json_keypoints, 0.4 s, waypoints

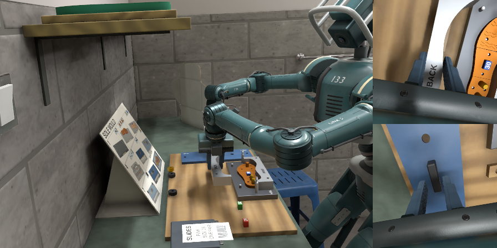R 465 -268 76, 0 0 -100, -2 100 0, 27. L 494 -2 87, 0 -34 -94, -100 1 -1, 28. Base. Camera 600 1147 547, -1 -97 -26, -100 3 -5
{"right": {"points": [464.9, -268.1, 195.9, 465.2, -291.5, 75.9, 464.1, -244.4, 76.0]}, "left": {"points": [493.5, 38.8, 200.0, 469.9, -1.9, 87.1, 517.9, -2.3, 87.4]}, "base": [0.0, 0.0, 0.000]}

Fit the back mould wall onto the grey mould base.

{"right": {"points": [464.6, -268.1, 196.0, 465.0, -291.5, 76.0, 463.9, -244.4, 76.0]}, "left": {"points": [426.9, 31.8, 210.6, 407.2, -9.6, 98.0, 445.8, -9.9, 98.0]}, "base": [-0.2, -0.1, 0.000]}
